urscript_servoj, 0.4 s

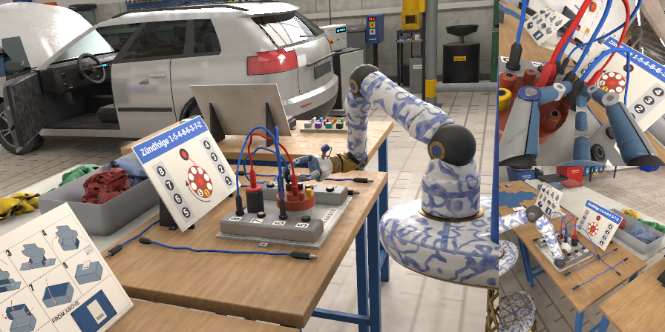R joints 36 60 -14 100 97 99 -70, 554 -157 951, 72 70 -1, 70 -72 2, 7, tips 0 -25 145, 5 2 147, -5 2 147. Torso joints 542. Base. Camera -21 1356 1496, 40 -86 -30, -91 -40 -9
servoj([0.6265, 1.0516, -0.2369, 1.7451, 1.6909, 1.7296, -1.2194])
rq_move(242)
set_thumb([0.000, -0.025, 0.145])
set_index([0.005, 0.002, 0.147])
set_middle([-0.005, 0.002, 0.147])
set_torso([0.542])
set_base([0.000, 0.000, 0.0000])

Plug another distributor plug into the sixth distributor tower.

servoj([0.6378, 1.0785, -0.2260, 1.7266, 1.6937, 1.7445, -1.2243])
rq_move(206)
set_thumb([0.000, -0.002, 0.133])
set_index([-0.028, -0.016, 0.117])
set_middle([0.027, -0.016, 0.117])
set_base([0.000, 0.000, -0.0001])
